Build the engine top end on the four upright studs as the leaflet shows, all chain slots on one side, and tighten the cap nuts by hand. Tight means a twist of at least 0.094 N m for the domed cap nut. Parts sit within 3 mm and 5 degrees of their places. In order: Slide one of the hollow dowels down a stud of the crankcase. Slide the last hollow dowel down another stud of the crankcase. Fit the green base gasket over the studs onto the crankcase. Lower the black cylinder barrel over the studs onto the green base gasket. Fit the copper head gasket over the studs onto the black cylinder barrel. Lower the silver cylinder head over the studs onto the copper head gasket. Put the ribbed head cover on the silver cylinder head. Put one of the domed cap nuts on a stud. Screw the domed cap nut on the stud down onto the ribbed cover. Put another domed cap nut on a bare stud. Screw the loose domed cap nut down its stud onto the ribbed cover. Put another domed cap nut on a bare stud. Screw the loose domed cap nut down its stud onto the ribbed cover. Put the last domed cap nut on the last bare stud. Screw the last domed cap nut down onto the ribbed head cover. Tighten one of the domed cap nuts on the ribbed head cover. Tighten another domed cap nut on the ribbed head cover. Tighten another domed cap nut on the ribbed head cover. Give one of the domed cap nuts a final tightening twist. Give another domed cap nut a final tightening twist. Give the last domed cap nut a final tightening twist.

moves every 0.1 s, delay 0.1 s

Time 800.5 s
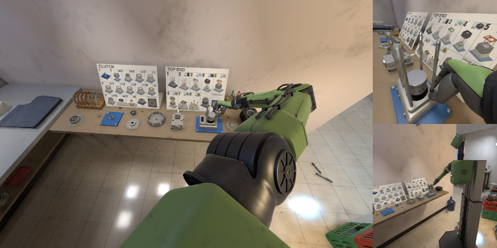C554 R546659384460589479447495584013t515525624i516563625m506544566r490542559e584569323 E451554

Rt500499500m500500502
Rt500504500m500500502r500499503
R501497501499499500500t500505500m500500502
R503493502499499501500m500500502
R505489503498498502500m500500502r500500501
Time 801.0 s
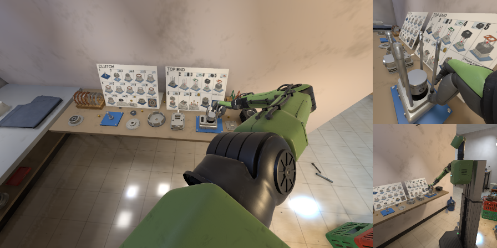C554 R546658384459589479446496584016t515525624i515567625m506543570r490540565e584569323 E451554

R507487504498498502500m500500502
R508484505497497501500m500500502
R509482505497497501500m500500502
R507484504497497502500
R505490502
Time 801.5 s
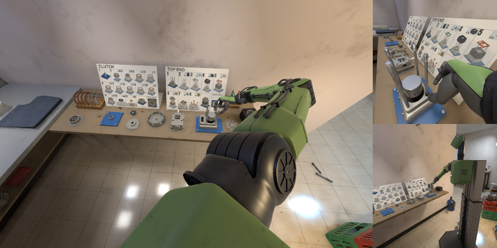C554 R550650387458587473442498582015t515526624i515567625m506543573r490540566e582565326 E451554

R502495501
R501497501
hold
hold
hold
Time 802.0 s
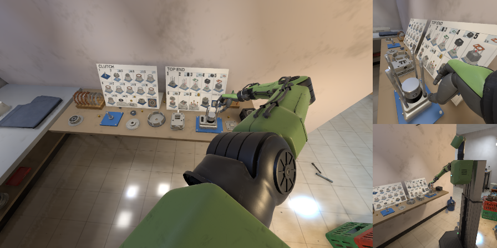C554 R551648387457586471442498581015t515526624i515567625m506543574r490540566e582565326 E451554

R500499499
R500496499e500496500
R500493500e500493500
R499494499e500494500
Re500498500
hold
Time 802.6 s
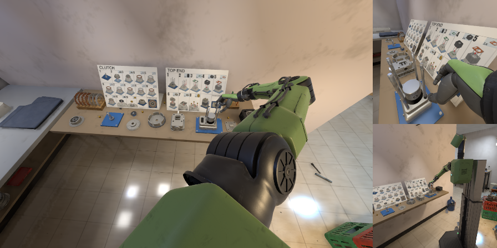C554 R551648387457586471442498581015t515526624i515567625m506543574r490540566e582565326 E451554

hold
hold
R499499503502500499500t500498500i500502500
R493497520510500495500
R486494538520499491500
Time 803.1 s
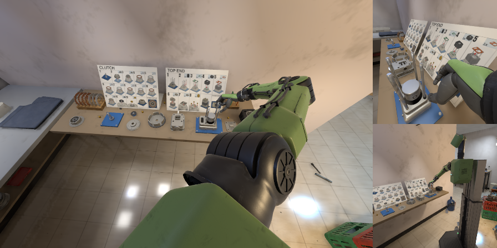C554 R550648391460588477441495581017t515525624i515569625m506543574r490540566e581565327 E451554

R475489543524497490500
R467484538523495490500
R460480530520494492500
R456477523518493493500
R453475516516491494500
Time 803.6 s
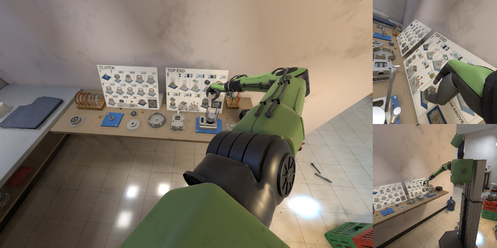C554 R533640410475596510432475569018t515524624i515569625m506543574r490540566e577559332 E451554

R453473511515490494500
R453473506515490494500
R456473502513491495500
R472483499508494497500
R490493499
